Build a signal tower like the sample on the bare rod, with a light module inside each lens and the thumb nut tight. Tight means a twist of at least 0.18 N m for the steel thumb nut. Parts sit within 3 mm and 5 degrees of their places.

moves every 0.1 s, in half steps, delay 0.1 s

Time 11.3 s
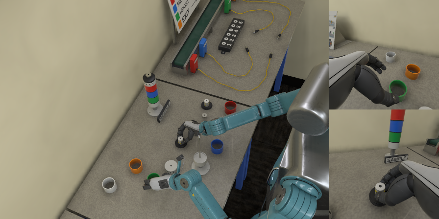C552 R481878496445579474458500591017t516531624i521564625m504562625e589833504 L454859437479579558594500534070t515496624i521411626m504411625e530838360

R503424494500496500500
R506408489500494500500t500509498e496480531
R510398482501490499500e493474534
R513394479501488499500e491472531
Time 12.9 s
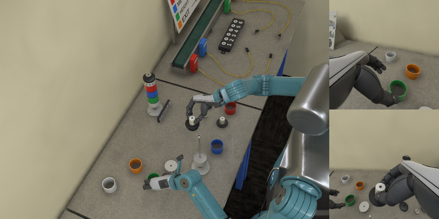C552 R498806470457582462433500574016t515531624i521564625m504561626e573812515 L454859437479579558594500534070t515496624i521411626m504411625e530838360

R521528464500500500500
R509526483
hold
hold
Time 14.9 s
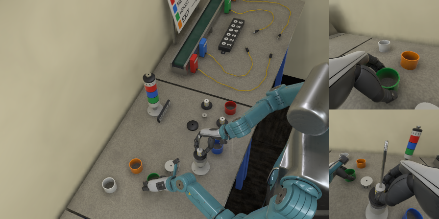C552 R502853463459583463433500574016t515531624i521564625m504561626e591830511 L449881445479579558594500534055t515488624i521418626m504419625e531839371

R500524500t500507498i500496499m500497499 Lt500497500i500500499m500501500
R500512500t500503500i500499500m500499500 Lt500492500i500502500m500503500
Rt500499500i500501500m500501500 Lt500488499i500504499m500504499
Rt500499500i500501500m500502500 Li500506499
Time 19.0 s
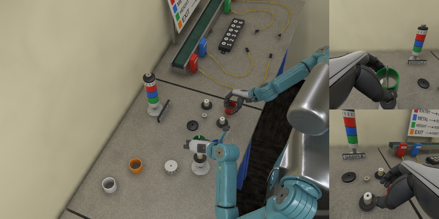C552 R540864526451584476455500590037t515521625i521572625m504573626e641803539 L501837462505579561600500493052t515487624i521419625m504419625e523834367

L501578499
L500560500
L499544499
L499524499
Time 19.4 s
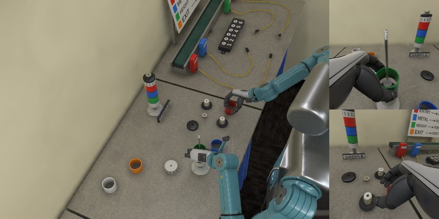C552 R540864526451584476455500590037t515521625i521572625m504573626e641803539 L501853462505579561600500492052t515487624i521419625m504419625e529838361

L500508500
hold
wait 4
L501498501
hold
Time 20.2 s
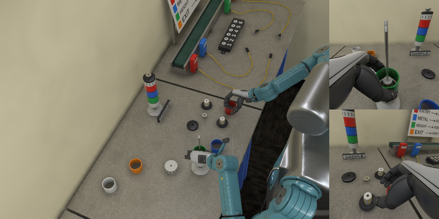C552 R540864526451584476455500590037t515521625i521572625m504573626e641804539 L501855462505579561600500493052t515487624i521419625m504419625e531839360

hold
hold
R494512497 L497504500499500499500
R488526493 L497508500497500497500
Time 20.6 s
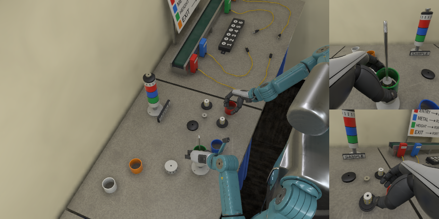C552 R540864526451584476456500590037t515521625i521572625m504573626e641804539 L501855462505579561600500493052t515487624i521419625m504419625e531839361

R479538489 L499510501
R474546486 L500510500
R475548485 L501510499
R479544487t500504500i500497500m500496500e476534484 L499508499t501492499i499505500m500503499
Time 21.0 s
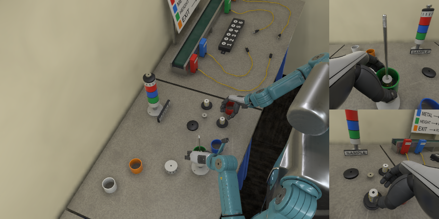C552 R535872524451584475455500589037t515521625i521572625m504573626e638811535 L501857462506580560600499493052t515487624i521419625m504419625e531839361

R483534491t500506500i500495500m500494500 L500506500t500497500i500502500m500501500
R487522495t500506500i500495500m500494500 Lt500501500i500499500m500499500
R494512497t500506500i500495500m500494500 Lt500501500
Rt500505500i500495500m500494500 Lt500502500i500498500m500498500
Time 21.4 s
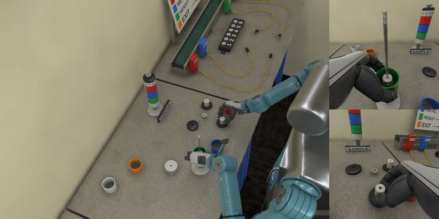C552 R532879522451584476455500590026t515526625i521568625m504567626e634817532 L501858462505580560600499493055t516488624i521418625m504419625e531839360

Rt500505500i500495500m500494500 Lt500502500i500498500m500497500
Rt500505500i500495500m500494500 Lt500506500i500494500m500494500
Rt500500499i501500500m500494500 Li500495500
Rt500505499i500497499m500498499
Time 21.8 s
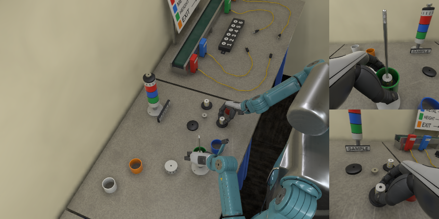C552 R532879522451584476456500590018t515529625i521564626m504561626e633818532 L501858462506580560600499493063t515492624i521414625m504414625e531839360

Rt501509497i500495498m500498498
Rt501512497i500494498
hold
R500490500i499493498m500497498 L497494491t500502500i500499500m500498500
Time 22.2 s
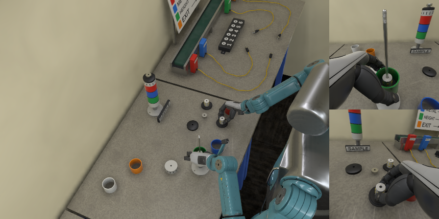C552 R532879522451584476456500590016t515531624i521563625m504561626e633818532 L501858462506580560600499493067t515494624i521412625m504412625e531839360

R499472499i499493498 L498484477
R496446496 L490476457t500501500i500499500e483486461
R491424487500498500500t501510497 L474470440500504500500
R485412473501494499500t501511497 L450484440500508500500
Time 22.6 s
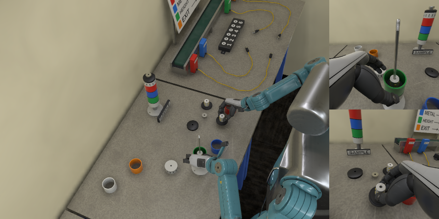C552 R532871521451583476456500590016t515531624i521563625m504561625e634815534 L499854455506580560600499492070t515496624i521411625m504411625e530838356

R477410458500492497500i500492498 L425512458500514500500
R472408450500490497500m500496499e461490512 L406536479500518500500
R471410445501488499500e450492508 L400544493501520501500
R471410445501488499500 L402542504501520501500
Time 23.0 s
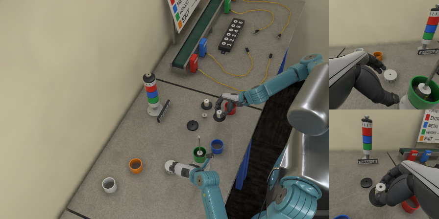C552 R527852512453584473450500587016t514531624i521563625m504561625e628812537 L483857448512580559598499481070t515496624i521411625m504410625e523831345

R471412445501488499500 L413542518501520501500
R471410445500490500500 L430536525501516501500
R471410445499490499500 L451526524501512501500
R471410445500488497500e410486491 L471516516501508501500
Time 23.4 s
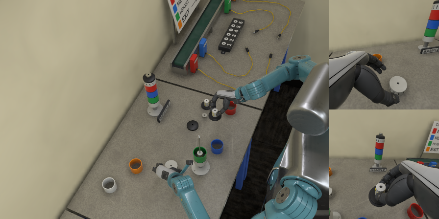C552 R521833500456585470443500582016t514531624i522563625m504561625e615812537 L467865451520579558595499469070t515496624i521411625m504410625e514825350

R471410442501488499500e404478488 L488508508
R469414441501490499500e402474480
R468418440501490499500e400470473
R463432431501490499500e401470461
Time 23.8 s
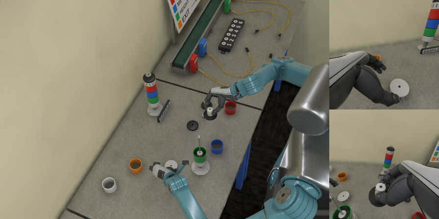C552 R514814488460586468437500578016t514531624i522563625m504561625e595808534 L464867453521579558594500466070t515496624i521411625m504410625e512823353

R457454417500492500500e401478447
R455478411e411486438
R456500415e430496437
R465516434
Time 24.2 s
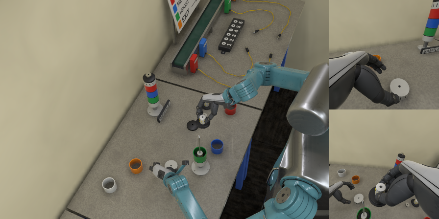C552 R505806471462586466433500575016t514531624i522563625m504561625e574803523 L464867453520579557594500466070t515496624i521411625m504410625e512824353

R481528463 L500500500
R493526484
R499514496
hold
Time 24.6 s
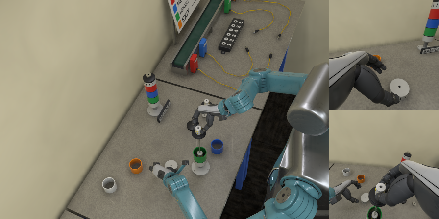C552 R502811463461586466434500575016t514531624i522563625m504561625e569805516 L464867453520579558594500466070t515496624i521411625m504410625e512823353

hold
hold
R503504503497500503500
R504510502497500506500
R503516503
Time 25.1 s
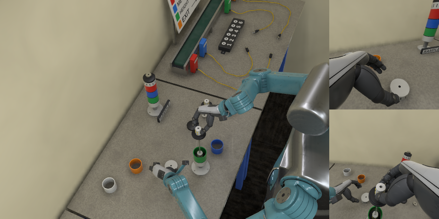C552 R502811463461585465433500575016t514531624i522563625m504561625e570806516 L464867453520579558594500466070t515496624i521411625m504410625e512823353

R500522500
R500534500t503511498
R500550500
R500570500e530530505
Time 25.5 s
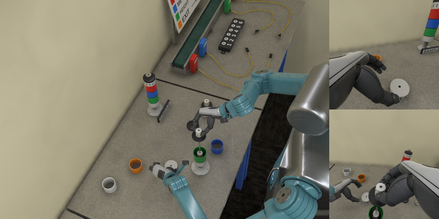C552 R502816463459584465433499575016t515531624i522563625m504561625e572809517 L464867453520579558594500466070t515496624i521411625m504410625e512823353

R500584500e534532507
R500588500e537536504
R501586501e535534500
R501574501e528528498
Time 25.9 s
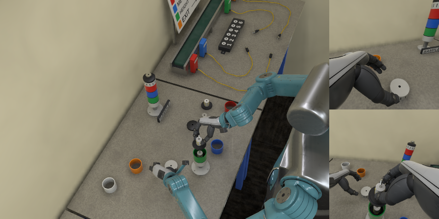C552 R502833463459584465433499575016t516531625i522563626m504561625e579816518 L464867453520579557594500466070t515496624i521411625m504410625e512824353

R500558500t501511497m501497499e523522498
R500540500e514514498
R500524500t500508497i499494498m500498499
R500512500t500503499i500498499m500499499
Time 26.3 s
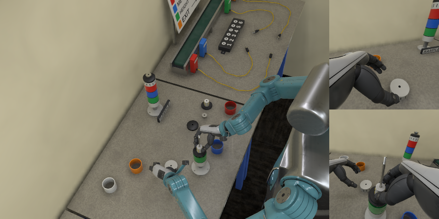C552 R502845463459584465433499575016t516531625i522563626m504561626e584821517 L464867453520579558594500466070t515496624i521411625m504410625e512823353

Rt500499500i500501500m499500500
Rt501499500i500502500m500502500
Rt500498500i500502500m500502500
Rt500498500i500502500m500503500
Rt500494500i500505500m500506500
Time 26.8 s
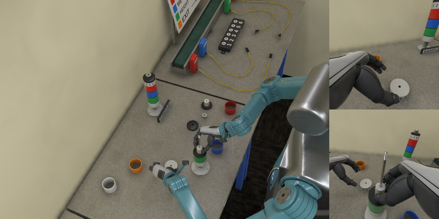C552 R502847463459584465434499575020t516529625i522566625m504562625e584822517 L464867453520579558594500466070t515496624i521411625m504410625e512824353

Rt500494500i500505500m500508500
Rm500506500
Rt500498500
hold
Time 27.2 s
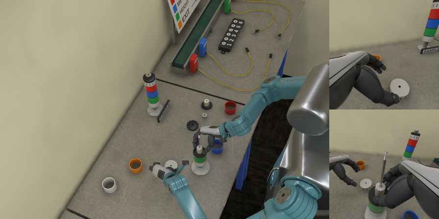C552 R502847463459584465434499575033t515523625i522571625m504570625e584822517 L464867453520579558594500466070t515496624i521411625m504410625e512824353

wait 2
R511490509t500496500i500504500m500505500
R525480521t500490500i500510500m500511500
R541476538500502500500t500485500i500515500m500515500
R555482550500506500500t500485500i499515500m500514500
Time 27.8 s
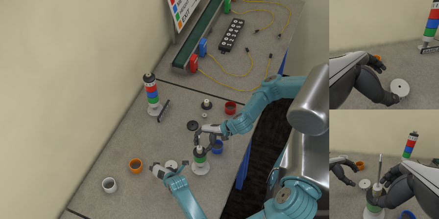C552 R505845465459584465433499575041t515519625i522575626m504575625e586821519 L464867453520579558594500466070t515496624i521411625m504410625e512824353

R559514554499512499500e565496540
R558548556499516499500i500504500e574504532
R556568554500518500500e577510524
R555570553500520500500e576510517
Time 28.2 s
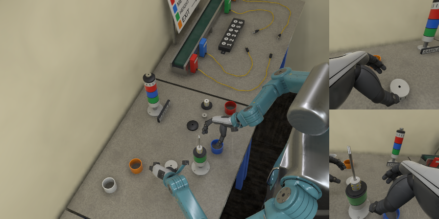C552 R516847476457584468439500580069t515505625i521589626m504589625e599820527 L464867453520579558594500466070t515496624i521411625m504410625e512823353

R549564550499518501500e569504512
R545558545500516500500e559500510
R534546534500512500500
R523530522500508500500
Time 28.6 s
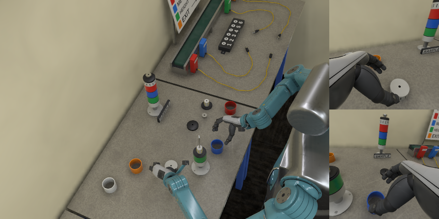C552 R527861487453584473450500587070t515504625i521589626m504589625e614821530 L464867453520579558594500466070t515496624i521411625m504410625e512824353

R511516512
R504506504500502500500
hold
hold
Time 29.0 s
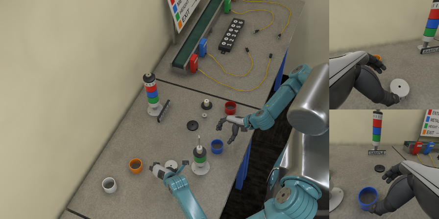C552 R530865490451584475454500589070t515504625i521589626m504589625e618821530 L464867453520579558594500466070t515496624i521411625m504410625e512824353

hold
R493510496
R486524491
R481538488
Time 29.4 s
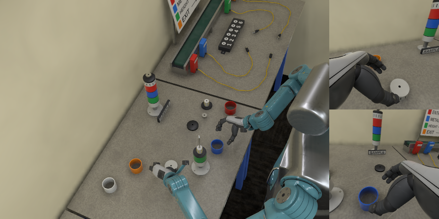C552 R529867490451584475454500589070t515504625i521589626m504589625e618822530 L464867453520579558594500466070t515496624i521411625m504410625e512823353

R475546488
R476548487
R479544487t500501500i500498500m500497500e479516481
R483534491t500503500i500496500m500495500
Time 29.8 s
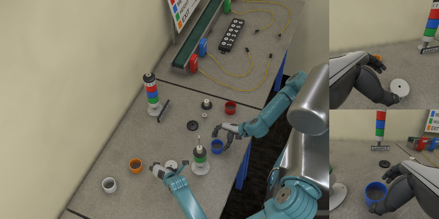C552 R524876487451584475454500589070t515504625i521589626m504589625e614827525 L464867453520579557594500466070t515496624i521411625m504410625e512824353

R487522495500500500500
R494512497t500503500i500496500m500495500
Rt500503500i500496500m500495500
Rt500503500i500496500m500495500
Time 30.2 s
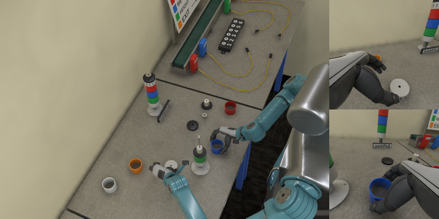C552 R522880486452584475454500589062t515507625i521584626m504583625e612829523 L464867453520579558594500466070t515496624i521411625m504410625e512824353

Rt500503500i500496500m500495500
Rt500503500i500495500m500495500
Rt500504500i500495500m500498500
Rt500499500i500495500m501500500
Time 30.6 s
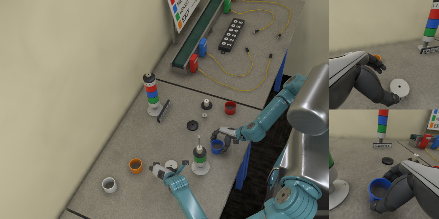C552 R522880486452584475454500589054t516509625i521579626m504578626e612829523 L464867453520579558594500466070t515496624i521411625m504410625e512824353

Rt500501500i500499500m500499500
Rt500505499i500497499m500497499
R500490500t500511499i500495499m500496499
R500472500t500512499i499494499m500496499
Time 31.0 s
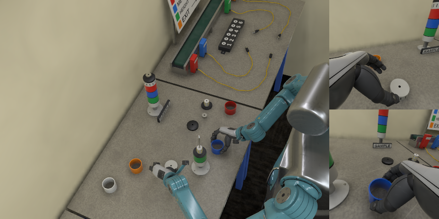C552 R522880486452584475454500589053t515509624i521578625m504578625e612829523 L464867453520579558594500466070t515496624i521411625m504410625e512824353

R499444499
R496420498500498500500t501512499i500493499m500494499
R493402496500494500500e479470525
R490394493500490500500e471464527
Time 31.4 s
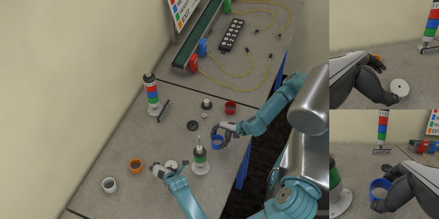C552 R522867486452584474453500588052t515510624i521577625m504577625e611826525 L464867453520579558594500466070t515496624i521411625m504410625e512824353

R489392488500488500500e467466523
R488392487499488499500e463466519
R486390488500488500500e457464516
R486390488500486500500e453460514
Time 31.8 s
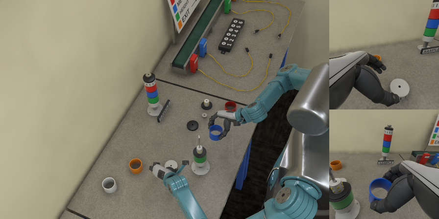C552 R520844483454584470446500584052t516510624i522577625m504577625e604819530 L464867453520579558594500466070t515496624i521411625m504410625e512823353

R488390487500486500500e450458511
R488388487500486500500e446454507
R484394483500488500500e442454500
R474404475500490500500e432456489
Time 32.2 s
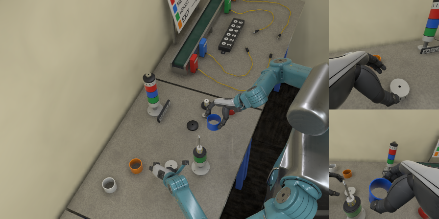C552 R517820480457584466438500578052t516510624i522577625m504577625e594810532 L464867453520579558594500466070t515496624i521411625m504410625e512824353

R462428462500492500500
R451460448500494500500
R447488440
R447508440500498500500
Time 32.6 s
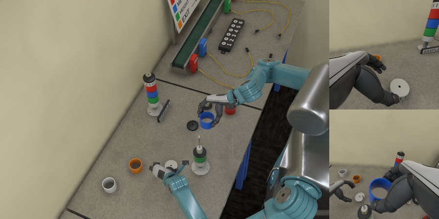C552 R508808471459584464434500575052t516510624i522577625m504577625e578803527 L464867453520579557594500466070t515496624i521411625m504410625e512823353

R460524455
R480534475e491512484
R492544491e509518497
R499552499e518524502
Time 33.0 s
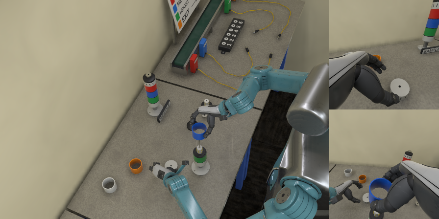C552 R501813463460584464433500574052t516510624i522577625m504577625e571804519 L464867453520579557594500466070t515496624i521411625m504410625e512824353

R500568500e527532502
R500586500e534540501
R501594501e535542500
R501588501e533538500
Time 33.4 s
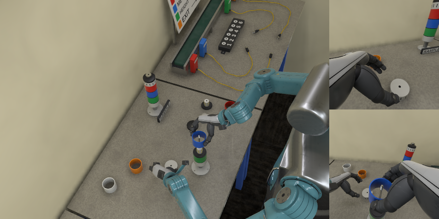C552 R501829463460584464433500574052t516510624i522577625m504577625e576811519 L464867453520579558594500466070t515496624i521411625m504410625e512823353

R501572501e526528498
R500554500
R500534500
hold
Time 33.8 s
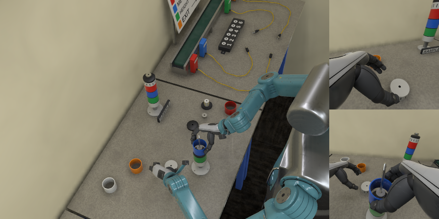C552 R501843463460584463433500574052t516510624i522577625m504577625e581817519 L464867453520579558594500466070t515496624i521411625m504410625e512824353

R500502500
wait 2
Rt499511499i499493499m501494499
hold
R500504500501500499500
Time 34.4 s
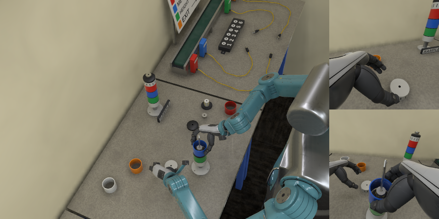C552 R501844463460584463433500574052t515510624i521577625m504577625e582818519 L464867453520579558594500466070t515496624i521411625m504410625e512824353

R497508500506500497500
R497510500
R500508500
R500508500
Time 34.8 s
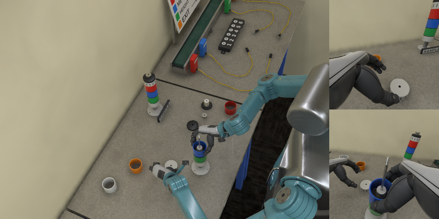C552 R501845463461585466433499574052t515510624i521577625m504577625e581818518 L464867453520579558594500466070t515496624i521411625m504410625e512824353

R500508500t501509500i500495500m500496499
R500506500t500503500i500498500m500499500
R500504500t500499500i500501500m500501500
Rt500499500i500501500
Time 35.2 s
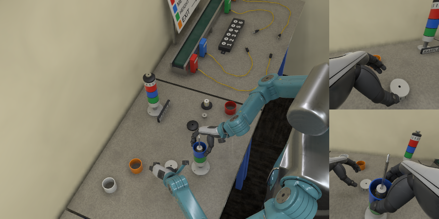C552 R501847463460585465433499574053t515509624i521577625m504577626e582819518 L464867453520579558594500466070t515496624i521411625m504410625e512824353

Rt500498500i500502500m500502500
Rt500498500i500503500m500503500
Rt500495500i500507500m500507500
Ri500508500m500509500
